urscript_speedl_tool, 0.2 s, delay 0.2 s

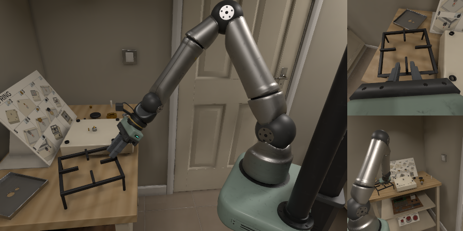R -198 474 644, -62 72 -31, -45 0 89, 27. Base. Camera 582, 2 45 89, 100 -4 0

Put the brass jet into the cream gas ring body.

speedl(in_tool([0.003, -0.003, 0.001, 0.00, 0.00, 0.00]), a=5)
rq_move(192)
set_base([0.000, 0.000, 0.00])
